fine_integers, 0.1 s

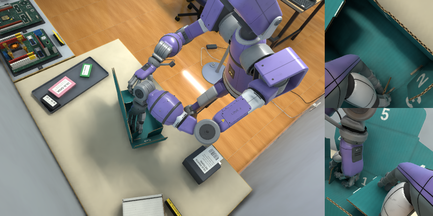R 470 -83 85, 24 39 -89, 92 19 33, 92, tips 16 -7 125, 22 99 126, 3 101 125, -13 100 121. L 550 102 56, 31 73 -61, -6 66 75, 27, tips 25 -40 124, 19 -61 126, 9 -103 127, -12 -107 122. Base. Camera 667 467 960, -26 -42 -87, -93 35 10
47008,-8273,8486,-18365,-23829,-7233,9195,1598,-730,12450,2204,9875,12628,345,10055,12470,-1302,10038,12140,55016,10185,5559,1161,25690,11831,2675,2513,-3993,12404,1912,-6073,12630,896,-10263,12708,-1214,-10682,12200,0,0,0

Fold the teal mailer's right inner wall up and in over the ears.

47274,-7495,7541,-17656,-24742,-4987,7261,1534,875,12659,2097,9131,12730,393,9393,12572,-1291,9420,12188,55050,11168,4315,1319,25626,12708,1221,1948,-7866,10172,1907,-2712,10910,1188,-11551,12464,-1208,-10703,12194,3,3,0
